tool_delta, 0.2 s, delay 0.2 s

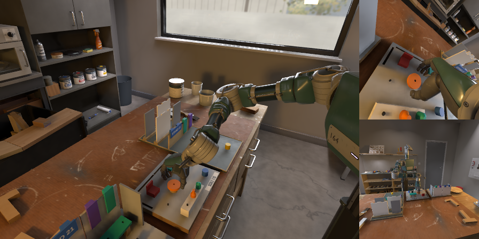R -5 581 583, 2 100 2, -77 1 64, 60, tips 15 10 124, 24 84 125, 6 84 125, -10 41 66, -21 39 60. Base. Camera 656, 1 49 87, 100 -2 0

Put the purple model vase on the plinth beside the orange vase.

R495501483500500500486t500509500i500491500m500491500r500500500l500500500 B500500500
